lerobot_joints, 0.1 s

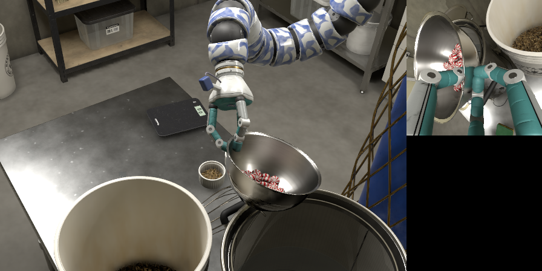R joints -1 11 14 30 74 -31 140, 774 10 540, 42 71 -56, 4 -63 -77, 2, tips 0 -11 143, 9 3 142, 0 7 138. Torso joints 865. Camera 1250 560 1233, -43 -60 -67, -82 57 3
{"j1.pos": -0.8, "j2.pos": 10.6, "j3.pos": 14.5, "j4.pos": 29.5, "j5.pos": 74.0, "j6.pos": -31.3, "j7.pos": 139.6, "grip.pos": 2, "thumb_x.pos": 0.0, "thumb_y.pos": -11.5, "thumb_z.pos": 142.8, "index_x.pos": 8.8, "index_y.pos": 2.6, "index_z.pos": 141.8, "middle_x.pos": -0.1, "middle_y.pos": 6.8, "middle_z.pos": 138.4, "t1.pos": 865.0}

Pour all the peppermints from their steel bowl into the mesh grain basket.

{"j1.pos": -7.0, "j2.pos": 11.9, "j3.pos": 15.4, "j4.pos": 28.2, "j5.pos": 73.1, "j6.pos": -31.6, "j7.pos": 133.4, "grip.pos": 8, "thumb_x.pos": 0.0, "thumb_y.pos": 7.9, "thumb_z.pos": 130.2, "index_x.pos": -14.9, "index_y.pos": -8.7, "index_z.pos": 122.9, "middle_x.pos": 9.9, "middle_y.pos": -11.2, "middle_z.pos": 126.4, "t1.pos": 865.7}
